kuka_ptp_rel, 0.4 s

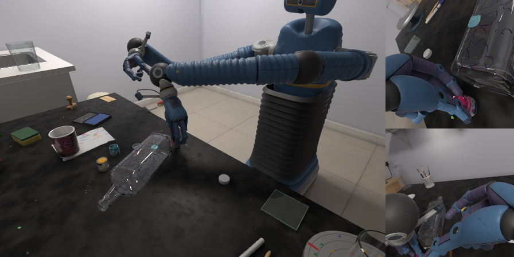R joints 82 47 -39 85 102 -56 38, 913 -269 222, -5 89 -46, 99 9 8, 40, tips 16 2 143, 15 81 142, 6 35 81, -9 31 70. L joints 115 -3 -102 51 76 -110 125, 944 -74 37, -2 2 -100, -21 -98 -1, 23, tips 16 -24 145, 24 -62 143, 5 -62 142, -9 -35 58. Torso joints 136. Camera 1340 444 459, -59 -63 -50, -72 69 -1

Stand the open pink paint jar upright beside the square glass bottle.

R: GRIP(39.9)
L: GRIP(27.6)
L: SET_thumb({thumb_x -2.1, thumb_y 18.6, thumb_z 0.2})
L: SET_index({index_x 2.1, index_y -12.6, index_z 3.4})
L: SET_middle({middle_x 0.0, middle_y -9.1, middle_z 2.9})
